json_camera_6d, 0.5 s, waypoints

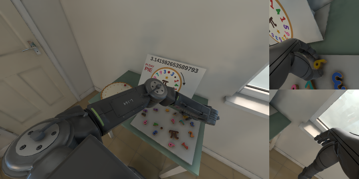R 527 98 266, 0 72 69, 57 -57 59, 81, tips 13 -10 103, 18 89 104, 3 90 105, -11 90 102, -24 88 86. L 335 179 620, 0 72 69, 11 69 -72, 27, tips 12 -20 104, 20 -59 105, 5 -59 105, -8 -34 56, -18 -33 50. Base. Camera 584, 0 -72 -69
{"right": {"position": [0.527, 0.098, 0.266], "rotation": [-0.824, -0.390, 0.411, 0.567, -0.570, 0.595], "gripper": 0.081, "thumb": [0.013, -0.010, 0.103], "index": [0.018, 0.089, 0.104], "middle": [0.003, 0.090, 0.105], "ring": [-0.011, 0.090, 0.102], "little": [-0.024, 0.088, 0.086]}, "left": {"position": [0.335, 0.179, 0.620], "rotation": [0.994, -0.076, 0.074, 0.106, 0.687, -0.719], "gripper": 0.027, "thumb": [0.012, -0.020, 0.104], "index": [0.020, -0.059, 0.105], "middle": [0.005, -0.059, 0.105], "ring": [-0.008, -0.034, 0.056], "little": [-0.018, -0.033, 0.050]}, "base": [0.000, 0.000, 0.000]}

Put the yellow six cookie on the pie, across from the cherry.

{"right": {"position": [0.526, 0.098, 0.266], "rotation": [-0.824, -0.390, 0.412, 0.567, -0.570, 0.595], "gripper": 0.081, "thumb": [0.013, -0.010, 0.103], "index": [0.018, 0.089, 0.104], "middle": [0.003, 0.090, 0.105], "ring": [-0.011, 0.090, 0.102], "little": [-0.024, 0.088, 0.086]}, "left": {"position": [0.334, 0.180, 0.621], "rotation": [0.994, -0.077, 0.073, 0.106, 0.688, -0.718], "gripper": 0.027, "thumb": [0.013, -0.020, 0.104], "index": [0.020, -0.058, 0.105], "middle": [0.005, -0.059, 0.105], "ring": [-0.008, -0.034, 0.056], "little": [-0.017, -0.033, 0.050]}, "base": [0.000, 0.000, 0.000]}
